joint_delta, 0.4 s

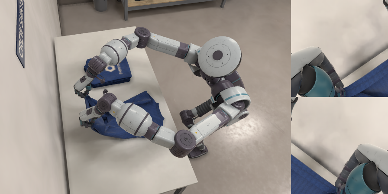R joints 138 31 -88 73 -104 72 -142, 967 -129 253, -1 0 -100, 99 11 -1, 0, tips 19 58 149, 25 69 154, 5 65 153. L joints 138 27 -88 73 73 -73 44, 966 80 252, -1 0 -100, -100 6 1, 0, tips 23 -53 151, 25 -72 154, 6 -64 152. Torso joints 292. Base. Camera 913 801 1509, -21 -54 -82, -96 28 6

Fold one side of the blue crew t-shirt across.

R453455492404485442459500t507524488i504478490m501492495 L455459488402486563458500t502473487i504525489m501506497 T502 B500500500
